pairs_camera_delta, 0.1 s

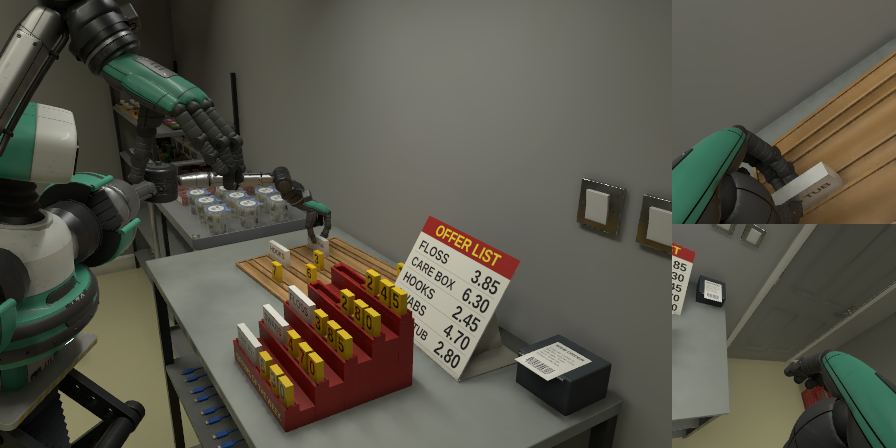R -172 -56 640, 1 94 33, 99 2 -11, 96, tips 15 -12 123, 21 106 124, 4 106 125, -13 107 122, -28 104 102. L -51 41 1677, 2 94 35, -83 21 -52, 11, tips 15 -30 125, 24 -56 126, 6 -57 126, -10 -40 66, -21 -39 60. Base. Camera 660, -1 -94 -34

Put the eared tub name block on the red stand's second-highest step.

R: position x=+0 y=+0 z=+0 | L: position x=+0 y=+0 z=+0 grip=-11 thumb thumb_x=+1 thumb_y=-15 thumb_z=-5 index index_x=-2 index_y=+5 index_z=-3 middle middle_x=+0 middle_y=+4 middle_z=-3 ring ring_x=+0 ring_y=+0 ring_z=-3 little little_x=+1 little_y=+0 little_z=-3 | base forward=+0 left=+0 turn_left=+0.0
